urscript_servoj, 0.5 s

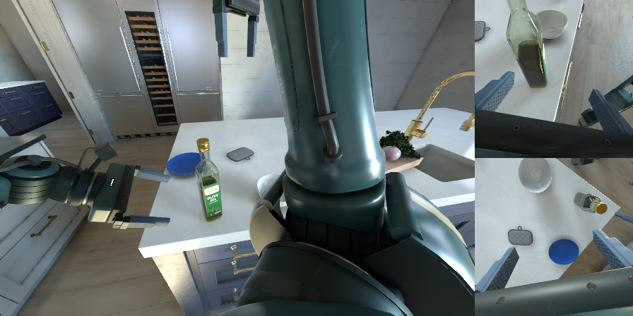R joints 160 0 122 62 18 106 129, 348 -460 482, 0 0 -100, 0 100 0, 110. L joints 112 1 -118 80 -1 47 -101, 376 -190 189, -41 -71 -57, -77 61 -20, 110. Torso joints 438. Camera 81 -73 473, 48 -69 -54, -82 -57 0
servoj([2.7952, -0.0061, 2.1350, 1.0845, 0.3070, 1.8561, 2.2513]) # right
rq_move(0) # right
servoj([1.9527, 0.0127, -2.0550, 1.3956, -0.0127, 0.8243, -1.7563]) # left
rq_move(0) # left
set_torso([0.438])

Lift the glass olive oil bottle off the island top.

servoj([2.7955, -0.0053, 2.1346, 1.0790, 0.3066, 1.8612, 2.2523]) # right
servoj([1.5528, -0.1182, -2.0232, 1.0247, 0.0971, 0.9192, -1.8386]) # left
set_torso([0.437])
